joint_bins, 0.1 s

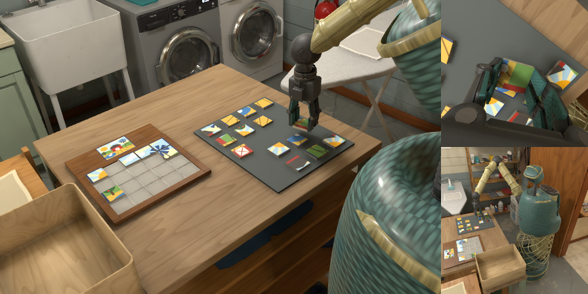R joints 158 34 10 123 130 49 111, 594 -322 67, 0 -1 -100, -97 -24 0, 50. Torso joints 518. Base. Camera -112 534 794, 64 -48 -59, -65 -76 -8

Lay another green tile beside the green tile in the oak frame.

121 126 140 126 126 131 112 104 128 128 128 128
